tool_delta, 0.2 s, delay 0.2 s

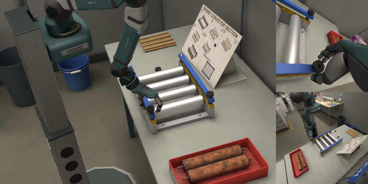R -74 1078 1296, 0 100 0, 93 0 -36, 46, tips 15 16 124, 24 77 126, 7 77 125. Base. Camera 1220, -7 60 79, 99 12 0

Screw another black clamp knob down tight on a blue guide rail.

R507512500500500498511t500494500i500506500m500506500 B500500500
